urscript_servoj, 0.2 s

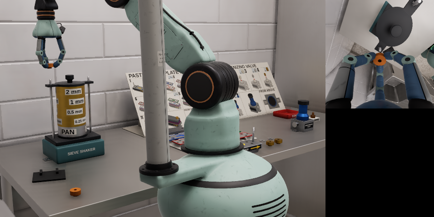R joints -20 38 50 -2 88 -164, 581 209 341, -1 0 -100, -100 -8 1, 22, tips 0 -19 145, 17 10 145, -17 10 145. Torso joints 317. Base. Camera -766 706 460, 79 -58 -20, -59 -81 0
servoj([-0.3534, 0.6669, 0.8689, -0.0265, 1.5439, -2.8668])
rq_move(215)
set_thumb([0.000, -0.019, 0.145])
set_index([0.017, 0.010, 0.145])
set_middle([-0.017, 0.010, 0.145])
set_torso([0.317])
set_base([0.000, 0.000, 0.0000])

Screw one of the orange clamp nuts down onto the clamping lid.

servoj([-0.3540, 0.6617, 0.9188, -0.0269, 1.4990, -2.8643])
rq_move(221)
set_thumb([0.000, 0.011, 0.126])
set_index([-0.016, -0.012, 0.117])
set_middle([0.016, -0.013, 0.118])
set_base([0.000, 0.000, 0.0001])
